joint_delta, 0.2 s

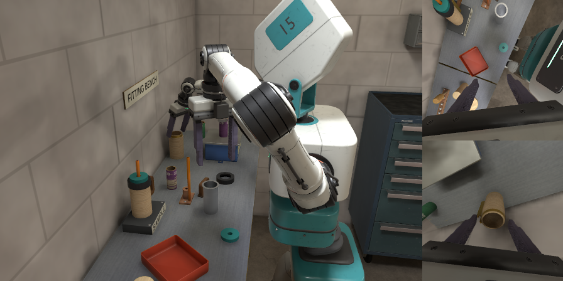R joints 104 62 -105 62 -94 72 -148, 592 -571 134, 31 -18 -93, 50 86 0, 85. L joints 155 37 -108 111 -35 95 8, 287 140 353, 0 0 -100, -87 -50 0, 78. Torso joints 354. Base. Camera 161 956 748, 15 -91 -39, -99 -16 -1

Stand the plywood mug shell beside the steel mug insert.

R494500500501500493502500 B500500500
